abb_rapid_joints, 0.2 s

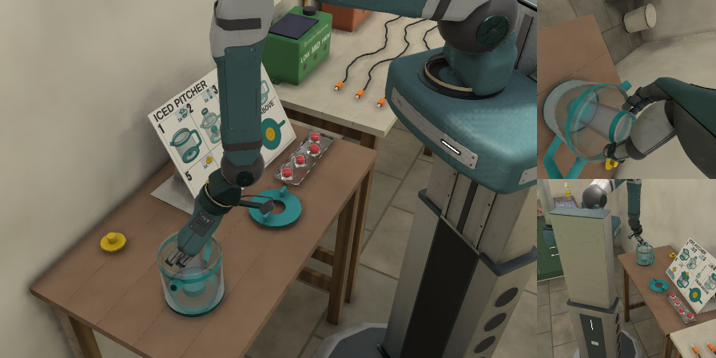R joints 17 66 114 -35 -64, 504 -159 160, 7 -58 -81, 82 50 -29, 60, tips 15 9 125, 21 84 125, 4 84 126. Torso joints 935. Base. Camera 679 581 974, -32 -68 -65, -90 43 0
MoveAbsJ [16.9,65.8,114.3,-35.0,-63.6], vmax, fine, tool0;
g_MoveTo 60.3;
Set_thumb [15.4,8.7,124.7];
Set_index [21.4,84.1,125.4];
Set_middle [4.3,83.9,125.5];
Set_torso [935.3];
Set_base [0.0,0.0,0.0];

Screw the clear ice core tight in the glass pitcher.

MoveAbsJ [16.4,68.7,116.8,-47.1,-73.1], vmax, fine, tool0;
g_MoveTo 52.9;
Set_thumb [15.4,12.6,124.7];
Set_index [21.4,79.3,125.4];
Set_middle [4.3,79.1,125.5];
Set_base [0.1,0.0,0.0];
